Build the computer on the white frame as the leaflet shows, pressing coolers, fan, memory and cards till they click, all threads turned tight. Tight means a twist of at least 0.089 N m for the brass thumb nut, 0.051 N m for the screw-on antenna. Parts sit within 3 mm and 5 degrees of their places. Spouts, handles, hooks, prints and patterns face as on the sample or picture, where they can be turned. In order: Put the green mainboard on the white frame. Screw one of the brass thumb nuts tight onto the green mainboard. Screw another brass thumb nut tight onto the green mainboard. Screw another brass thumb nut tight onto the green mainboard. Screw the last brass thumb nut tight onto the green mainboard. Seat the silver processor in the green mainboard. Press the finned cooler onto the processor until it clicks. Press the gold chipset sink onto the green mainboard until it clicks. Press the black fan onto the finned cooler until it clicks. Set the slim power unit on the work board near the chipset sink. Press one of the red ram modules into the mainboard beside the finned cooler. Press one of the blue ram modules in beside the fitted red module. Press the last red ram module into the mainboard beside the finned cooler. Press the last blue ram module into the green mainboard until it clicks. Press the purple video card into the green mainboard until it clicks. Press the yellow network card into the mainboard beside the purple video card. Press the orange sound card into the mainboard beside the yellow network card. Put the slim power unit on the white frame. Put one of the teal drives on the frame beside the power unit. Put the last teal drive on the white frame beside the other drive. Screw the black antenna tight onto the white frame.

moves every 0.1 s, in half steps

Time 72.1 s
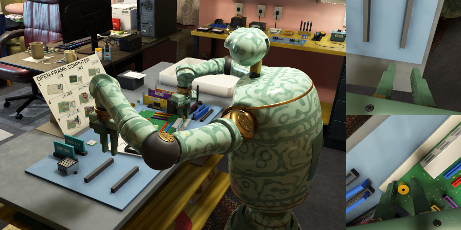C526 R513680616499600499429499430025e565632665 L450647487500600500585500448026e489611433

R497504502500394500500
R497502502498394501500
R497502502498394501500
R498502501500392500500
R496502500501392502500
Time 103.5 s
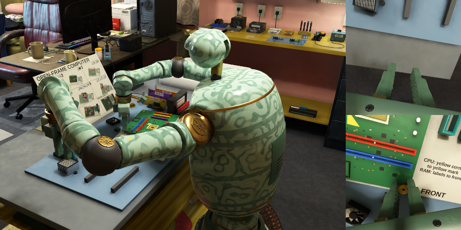C526 R448680588500600499503499400015e502627635 L416647481500600500585500447026e454612427

R494508501500614500500e505522504
R494508501500616500500e505522504
R494508501500614500500e501522502
R494508501502614499500
R496508500502614499500
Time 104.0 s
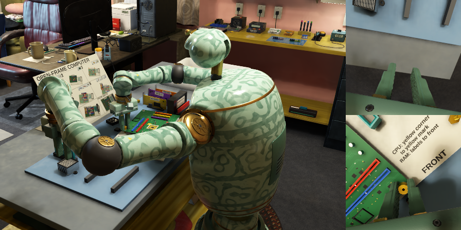C526 R448680588500600499416499446015e502634634 L416648481500600500585500447026e454612427

R496508500500616500500
R496508500500614500500
R496508500500614500500e504512503
R497508502500614500500e503498505
R497508502500616500500
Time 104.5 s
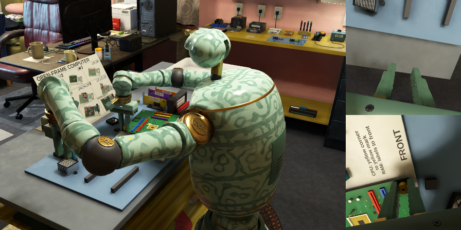C526 R448680588499600500411500545015e502638633 L416647481500600500585500447026e454612427

R497508502500614500500
R497508499500606500500
R497508499500568500500
R497508499499528498500
hold
